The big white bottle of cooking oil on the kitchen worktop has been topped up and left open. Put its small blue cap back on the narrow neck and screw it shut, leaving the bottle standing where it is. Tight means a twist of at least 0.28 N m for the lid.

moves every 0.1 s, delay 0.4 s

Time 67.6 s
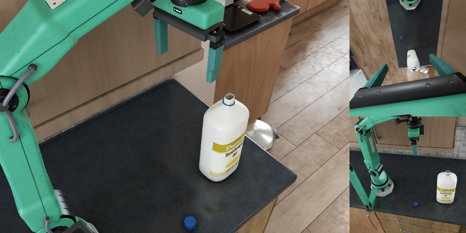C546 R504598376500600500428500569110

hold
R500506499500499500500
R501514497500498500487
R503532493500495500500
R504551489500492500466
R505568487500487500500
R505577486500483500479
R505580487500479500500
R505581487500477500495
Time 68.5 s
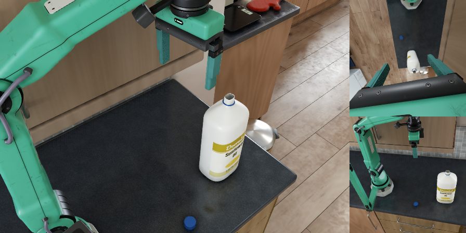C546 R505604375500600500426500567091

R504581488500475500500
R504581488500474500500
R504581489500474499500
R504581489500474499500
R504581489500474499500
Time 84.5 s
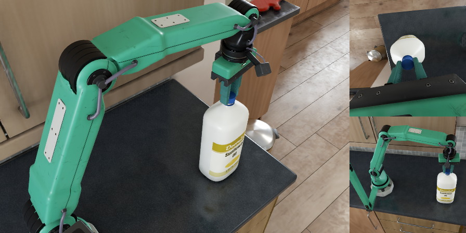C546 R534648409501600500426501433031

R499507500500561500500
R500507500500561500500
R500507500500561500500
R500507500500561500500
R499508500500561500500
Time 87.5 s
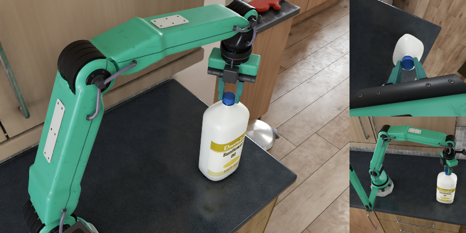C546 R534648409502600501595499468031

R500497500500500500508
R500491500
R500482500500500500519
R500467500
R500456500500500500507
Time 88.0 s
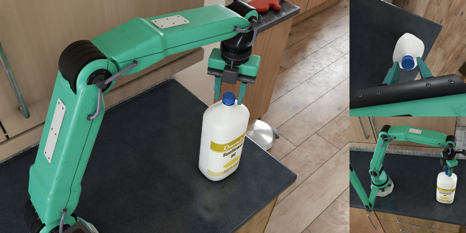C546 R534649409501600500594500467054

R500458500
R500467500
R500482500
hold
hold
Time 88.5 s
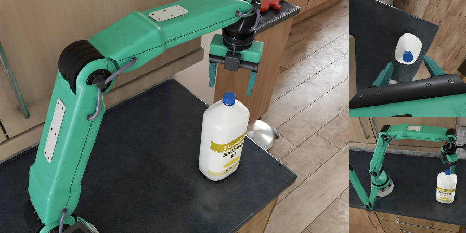C546 R534637409501600500594500467081

hold
hold
hold
hold
hold
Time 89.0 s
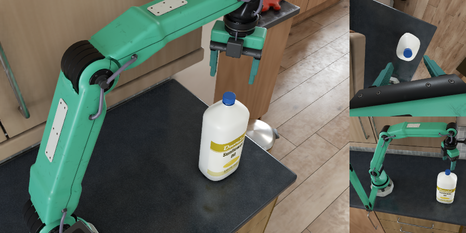C546 R534631409500600500595500467081

hold
hold
hold
hold
hold
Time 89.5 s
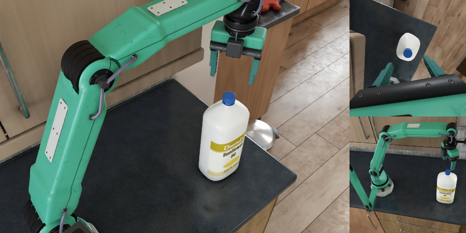C546 R534631409500600500595500467081

hold
hold
hold
hold
hold
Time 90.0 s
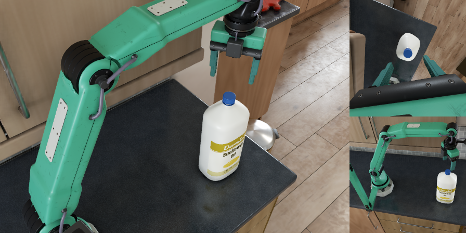C546 R534631409500600500595500467081

hold
hold
hold
hold
hold
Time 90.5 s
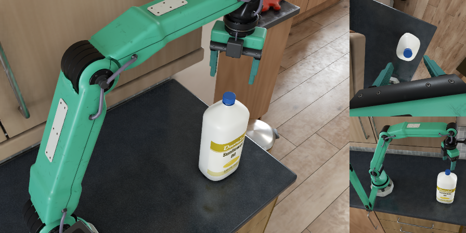C546 R534631409500600500595500467081

done
